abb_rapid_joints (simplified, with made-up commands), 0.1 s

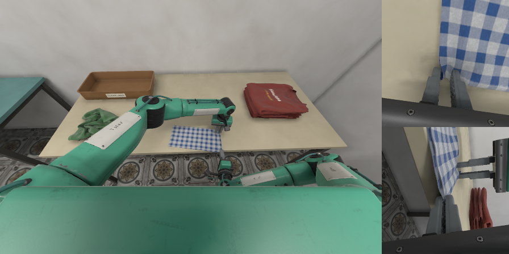R joints 40 40 -113 116 -47 -96 25, 425 -176 806, 97 -6 -25, 25 -1 97, 2. L joints 71 -12 -103 55 81 -74 -118, 570 -176 814, -3 1 -100, 13 99 1, 15. Torso joints 706. Base. Head 0 55. Camera 126 -2 1486, 57 0 -82, 0 -100 0
T_ROB_R: MoveAbsJ [39.6,40.3,-113.3,115.9,-47.2,-95.9,24.6], v10, fine, tool0;
T_ROB_R: g_MoveTo 2.5;
T_ROB_L: MoveAbsJ [71.2,-12.0,-102.5,54.5,80.9,-73.8,-118.0], v10, fine, tool0;
T_ROB_L: g_MoveTo 15.2;
Set_torso [705.9];
Set_base [0.0,0.0,0.0];
Set_head [0.1,54.9];

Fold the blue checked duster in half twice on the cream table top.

T_ROB_R: MoveAbsJ [39.7,40.3,-113.3,115.9,-46.9,-95.7,24.5], v10, fine, tool0;
T_ROB_R: g_MoveTo 0.0;
T_ROB_L: MoveAbsJ [71.1,-11.9,-102.6,54.4,80.9,-73.6,-118.1], v20, fine, tool0;
T_ROB_L: g_MoveTo 13.5;
